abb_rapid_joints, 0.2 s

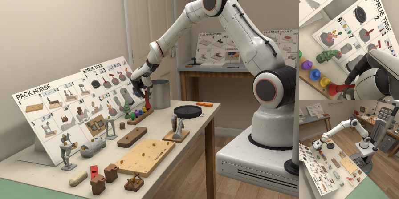R joints 16 34 88 -5 17 -37, 786 -212 919, 7 -36 -93, 98 18 1, 0, tips 21 53 176, 23 82 178, 9 61 97, -14 57 86, -30 57 77. Torso joints 497. Base. Camera -245 974 1341, 62 -73 -27, -77 -63 -8
MoveAbsJ [15.6,34.5,88.0,-5.0,17.2,-36.9], vmax, fine, tool0;
g_MoveTo 0.0;
Set_thumb [21.0,52.9,176.1];
Set_index [23.2,81.9,178.0];
Set_middle [8.8,61.3,97.1];
Set_ring [-13.7,57.0,86.0];
Set_little [-29.7,56.8,77.4];
Set_torso [497.4];
Set_base [0.0,0.0,0.0];

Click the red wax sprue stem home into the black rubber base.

MoveAbsJ [15.6,33.4,87.3,-5.5,19.3,-37.5], vmax, fine, tool0;
Set_thumb [23.6,73.7,168.8];
Set_index [26.4,61.4,170.5];
Set_middle [8.8,61.5,94.1];
Set_ring [-13.8,58.0,83.2];
Set_little [-29.7,57.6,75.3];
Set_base [0.0,0.2,0.0];
